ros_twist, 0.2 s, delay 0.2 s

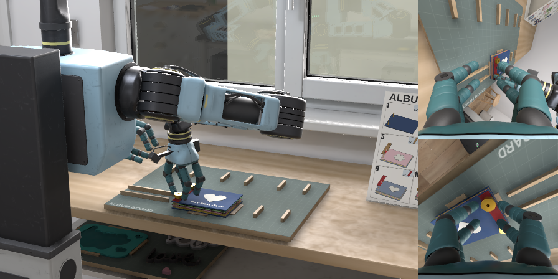R 344 -144 857, 7 -4 -100, 49 87 0, 31, tips 18 -23 131, 19 23 131, -19 24 131, -19 -23 131. L 427 13 916, 3 -78 -62, -3 -62 78, 31, tips 19 23 131, 19 -24 131, -19 -24 131, -19 24 131. Base. Camera -1130 -885 1513, 87 40 -30, 41 -91 -1

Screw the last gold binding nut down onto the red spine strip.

right_twist: {linear: {x: 0.000, y: 0.000, z: 0.000}, angular: {x: 0.00, y: 0.00, z: 0.00}}
right_gripper: {position: 0.030}
right_thumb: {thumb_x: 0.000, thumb_y: 0.000, thumb_z: 0.000}
right_index: {index_x: 0.000, index_y: 0.000, index_z: 0.000}
right_middle: {middle_x: 0.000, middle_y: 0.000, middle_z: 0.000}
right_ring: {ring_x: 0.000, ring_y: 0.000, ring_z: 0.000}
left_twist: {linear: {x: 0.000, y: 0.000, z: 0.000}, angular: {x: 0.00, y: 0.00, z: 0.00}}
left_gripper: {position: 0.031}
left_thumb: {thumb_x: 0.000, thumb_y: 0.000, thumb_z: 0.000}
left_index: {index_x: 0.000, index_y: 0.000, index_z: 0.000}
left_middle: {middle_x: 0.000, middle_y: 0.000, middle_z: 0.000}
left_ring: {ring_x: 0.000, ring_y: 0.000, ring_z: 0.000}
cmd_vel: {linear: {x: 0.000, y: 0.000}, angular: {z: 0.00}}
